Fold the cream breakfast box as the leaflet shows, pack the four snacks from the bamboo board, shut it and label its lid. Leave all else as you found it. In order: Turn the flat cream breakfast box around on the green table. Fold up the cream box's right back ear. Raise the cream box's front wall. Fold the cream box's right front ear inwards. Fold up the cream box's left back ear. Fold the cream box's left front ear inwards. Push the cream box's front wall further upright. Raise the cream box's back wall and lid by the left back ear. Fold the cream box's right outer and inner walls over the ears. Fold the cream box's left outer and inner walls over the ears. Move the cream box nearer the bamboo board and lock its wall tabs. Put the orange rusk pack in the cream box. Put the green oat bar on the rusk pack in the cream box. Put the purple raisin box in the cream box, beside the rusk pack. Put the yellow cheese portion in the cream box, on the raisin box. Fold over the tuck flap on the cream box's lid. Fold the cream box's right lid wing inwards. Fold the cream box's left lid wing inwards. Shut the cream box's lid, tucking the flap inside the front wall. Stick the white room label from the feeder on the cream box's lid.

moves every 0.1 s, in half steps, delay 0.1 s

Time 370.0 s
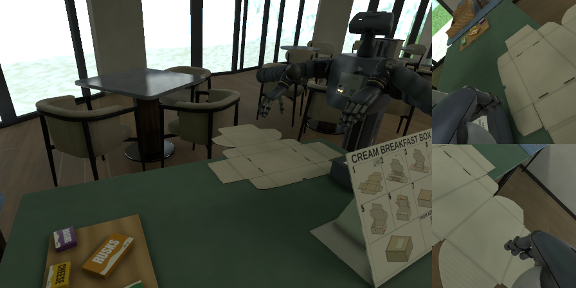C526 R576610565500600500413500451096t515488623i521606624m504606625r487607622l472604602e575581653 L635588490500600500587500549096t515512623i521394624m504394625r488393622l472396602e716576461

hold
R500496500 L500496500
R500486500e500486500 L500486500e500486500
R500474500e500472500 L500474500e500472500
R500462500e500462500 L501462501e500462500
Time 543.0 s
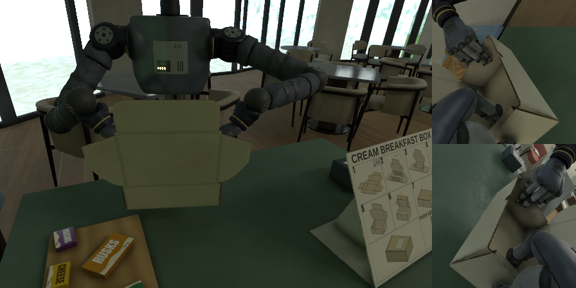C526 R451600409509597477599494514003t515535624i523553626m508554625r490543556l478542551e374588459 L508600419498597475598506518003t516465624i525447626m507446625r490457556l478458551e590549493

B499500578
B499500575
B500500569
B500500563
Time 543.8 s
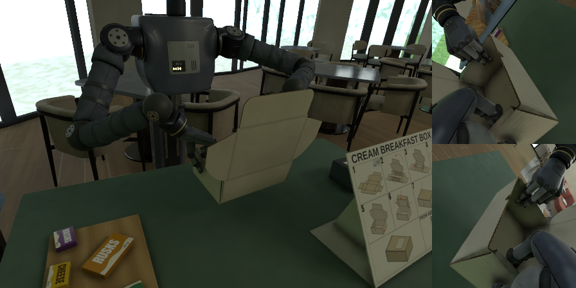C526 R498600416517597482587494550003t515535624i523553626m508554625r490543556l478542551e405588434 L547600446508597476584507554003t515465624i525447626m507446625r490457556l478458551e594549543

R497500497 B500500511
R496500498 L497500497500502500500
hold
Li496515493m500514493
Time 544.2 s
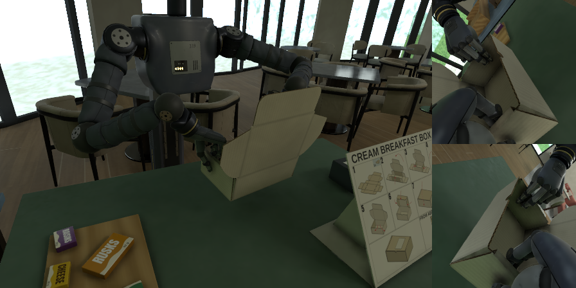C526 R501600417517597482585494552003t516535624i523553626m508554625r490543556l478542551e406588433 L549600449508597476583507556003t515465624i524447626m505446625r490457556l478458551e594550545

hold
hold
R484500482 L482502484i496515494m496515492
R468504462500498500500 L466506466500498500500
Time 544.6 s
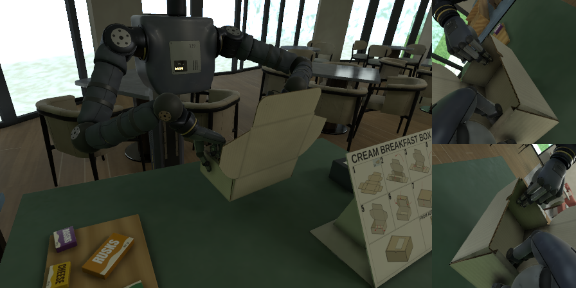C526 R500600417518597482585494552003t516535624i523553626m508554625r490543556l478542551e405587433 L549600448508597476583507556003t516465624i524447626m509446625r490457556l478458551e594550543

R466514460 L465516464501498499500
R474528472500498500500 L474526475501498499500
R485538484 L484540488
R493546493 L493548495
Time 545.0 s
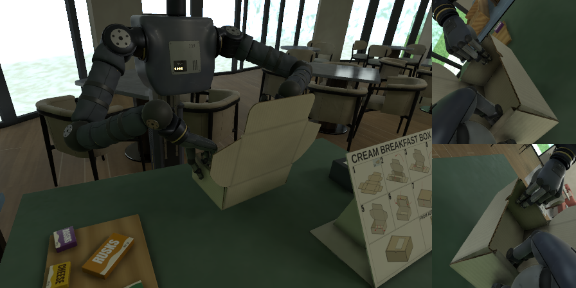C526 R494605409518597483584494553003t515535624i523553626m508554625r490543556l478542551e400587434 L542604442509597477582506557003t515465624i525447626m508446625r490457556l478458551e592555536

R497548497 L499550499
R497548500 L500546500
R499540499 L500540500
R500532500 L500532500
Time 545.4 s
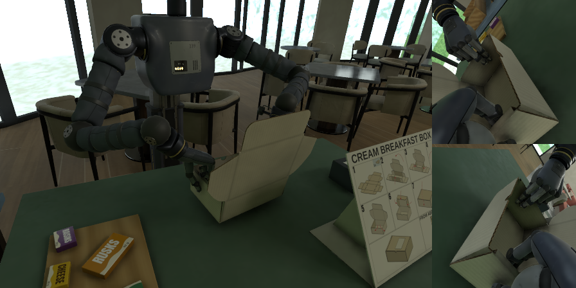C526 R493615409518597483584494553003t515535624i523553626m508554625r490543556l478542551e399589437 L542615441509597477582506557003t515465624i525447626m508446625r490457556l478458551e590559536

R500526500 L501526501
R499520501 L501520501
R499510501 L501512501
hold
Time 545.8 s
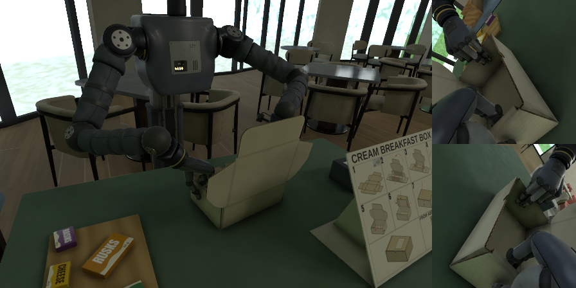C526 R494620409518597483584494553003t515535624i523553626m508554625r490543556l478542551e399590438 L542620441509597477582506557003t515465624i525447626m508446625r490457556l478458551e589561536

hold
R500510500t500515495i498490496m498494497 L501512501t501485495i498508498m498507497
R500518500t500501500i500500501m500499500 L501520501t501500500i500501500m500501500
R500526500t500499500i500501500m500501500 L501528501t500501500i500498500m500499500e497504497
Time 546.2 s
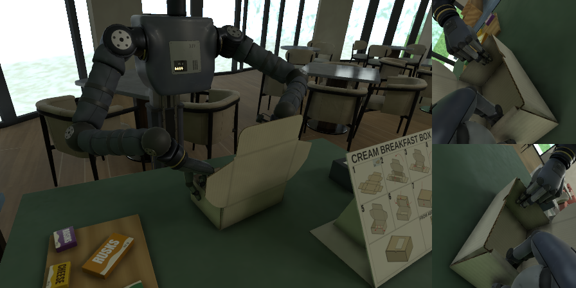C526 R493620409518597482584494553004t515535624i523553626m507554625r490543556l478542551e399590439 L541620441509597476582507557004t515466624i525447627m507446625r490457556l478458551e589561536

R501534499i500501500m501501500 L501536501i500496501m501499500
R500530497i500500499 L503530500
R497534497 L504532502
R497536497i500503499 L504534502i500500499
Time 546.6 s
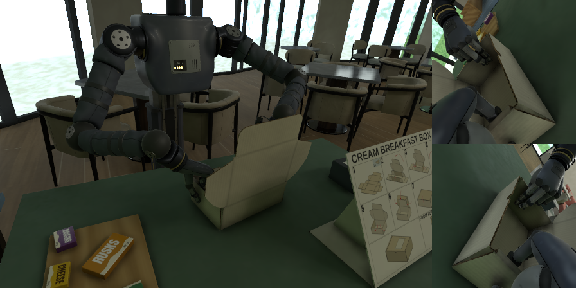C526 R494622409519596481584494553007t515532625i523553626m508555625r490543554l478542551e399590439 L541622441509596475582507557009t515468624i525444627m508445625r490457554l478458551e589562535

R497536497t501503499i500504499r500499502 L504536502i500501499r500501502
R497532497i500504499 L504532502t500497499
R497526497t501504499i500501500r500499503 L506526503t500496499i501498500
R497520497t501505499 L506518503t501495499i501497500r500500503
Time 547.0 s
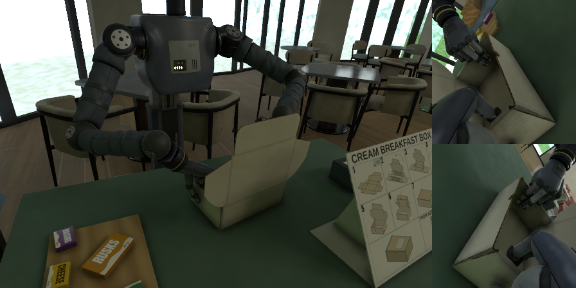C526 R494622409519596480584494554009t515532624i523556625m508556625r490543554l478542551e399591439 L541622441510596474582507557008t515469624i524448626m508445625r490457554l478458551e589562535

R497512497 L506512503i501496500
R499504496t501505499i500499500r500500503 L504504502t501495499i501495500
R500500497t501504499i501498499m498498499r500497513l501497509 L504498502t501495498i501495499r500501503
R500498497t501507499i500496499m498496499r500497510l501497508 L503498500t501495498i502494499
